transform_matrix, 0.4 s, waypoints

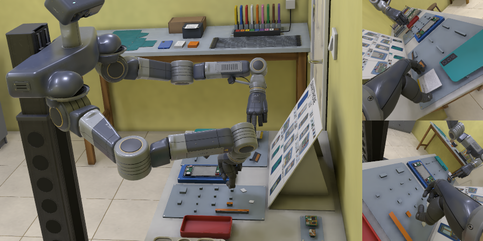R 535 -191 58, -2 2 -100, -40 92 3, 12, tips 17 27 107, 18 66 108, 6 43 74, -10 41 66, -21 39 59. L 591 258 31, 0 -2 -100, 5 100 -2, 65, tips 15 -7 124, 24 -87 126, 6 -87 125, -10 -41 66, -22 -39 60. Base. Camera 700 -1602 895, -19 90 -40, 98 17 -8
right matrix: -0.916 -0.401 -0.017 0.535 -0.401 0.916 0.023 -0.191 0.006 0.028 -1.000 0.058; gripper: 0.012; thumb: 0.017 0.027 0.107; index: 0.018 0.066 0.108; middle: 0.006 0.043 0.074; ring: -0.010 0.041 0.066; little: -0.021 0.039 0.059
left matrix: -0.999 0.048 0.005 0.591 0.048 0.999 -0.023 0.258 -0.006 -0.023 -1.000 0.031; gripper: 0.065; thumb: 0.015 -0.007 0.124; index: 0.024 -0.087 0.126; middle: 0.006 -0.087 0.125; ring: -0.010 -0.041 0.066; little: -0.022 -0.039 0.060
base: 0.000 0.000 0.000

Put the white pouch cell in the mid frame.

right matrix: -0.843 -0.538 -0.016 0.581 -0.538 0.842 0.018 -0.235 0.004 0.024 -1.000 0.058; thumb: 0.017 0.028 0.107; middle: 0.007 0.044 0.074; ring: -0.010 0.040 0.066; little: -0.021 0.040 0.059
left matrix: -0.999 0.049 0.004 0.590 0.049 0.999 -0.024 0.257 -0.005 -0.023 -1.000 0.027; gripper: 0.066; thumb: 0.015 -0.006 0.124; middle: 0.006 -0.088 0.125; little: -0.021 -0.039 0.060
